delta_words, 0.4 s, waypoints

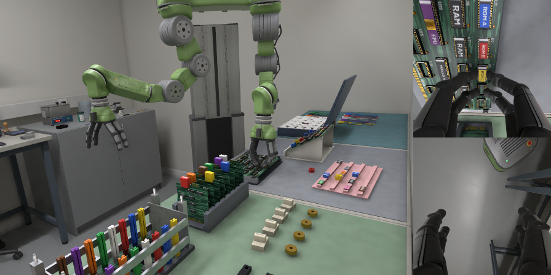R -400 285 1059, 0 100 0, 92 0 -38, 126, tips 18 -74 147, 18 74 147, -18 74 147, -18 -74 147. L 185 383 1025, -7 99 -11, 84 0 -55, 13, tips 18 14 147, 18 -15 147, -18 -11 146, -18 10 146. Base. Camera 425, -2 26 97, 100 6 0

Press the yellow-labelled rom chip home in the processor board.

R right 0 tipaway 0m500500500 L right 0 open 7t500504500i500496500m500496500r500504500 B500500500
